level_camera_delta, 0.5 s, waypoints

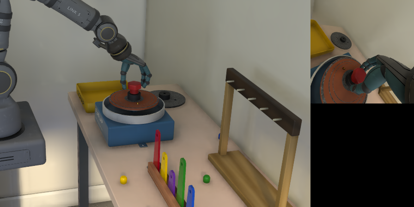R -38 586 1488, -1 100 -1, 88 1 48, 50, tips 13 8 105, 18 71 106, 3 71 106. Base. Camera 742, 2 40 92, 100 -5 0

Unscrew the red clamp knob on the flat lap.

R502499501500572499499t500500500i500500500m500500500 B500500500
